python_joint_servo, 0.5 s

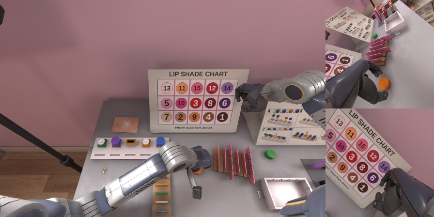R joints 79 74 -85 107 67 -63 16, 482 -311 192, 0 1 -100, 98 20 0, 9, tips 17 30 106, 18 64 108, 7 43 74, -10 40 66, -21 39 60. L joints -8 11 -52 101 13 -71 -6, 283 -143 36, 0 0 -100, -36 93 0, 47, tips 15 -16 124, 23 -78 125, 6 -78 125, -10 -40 66, -22 -39 60. Torso joints 609. Base. Head 0 53. Camera 107 -2 663, 60 0 -80, 0 -100 0
right.servo_j([1.377, 1.300, -1.483, 1.866, 1.169, -1.104, 0.283])
right.gripper.move(0.009)
right.move_thumb(0.017, 0.030, 0.106)
right.move_index(0.018, 0.064, 0.108)
right.move_middle(0.007, 0.043, 0.074)
right.move_ring(-0.010, 0.040, 0.066)
right.move_little(-0.021, 0.039, 0.060)
left.servo_j([-0.143, 0.194, -0.909, 1.766, 0.227, -1.239, -0.112])
left.gripper.move(0.047)
left.move_thumb(0.015, -0.016, 0.124)
left.move_index(0.023, -0.078, 0.125)
left.move_middle(0.006, -0.078, 0.125)
left.move_ring(-0.010, -0.040, 0.066)
left.move_little(-0.022, -0.039, 0.060)
torso.move(0.609)
base.move(0.000, 0.000, 0.000)
head.move(0.002, 0.920)

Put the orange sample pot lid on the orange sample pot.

left.servo_j([-0.134, 0.171, -0.909, 1.739, 0.219, -1.199, -0.134])
left.gripper.move(0.040)
left.move_thumb(0.015, -0.019, 0.124)
left.move_index(0.023, -0.073, 0.125)
left.move_middle(0.006, -0.074, 0.125)
left.move_little(-0.021, -0.039, 0.059)
